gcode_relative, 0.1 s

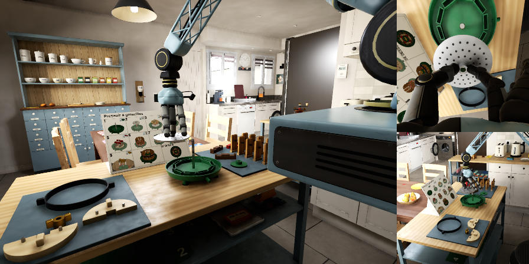R 730 83 205, 0 0 -100, -92 39 0, 15, tips 0 -20 175, 30 127 155, 0 19 178, -30 125 156. Camera 8 475 360, 79 -58 -19, -59 -81 -2

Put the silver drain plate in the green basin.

G91 G1 X-2.8 Y-7.5 Z-0.1 A0.0 B0.0 C0.0 S0.3
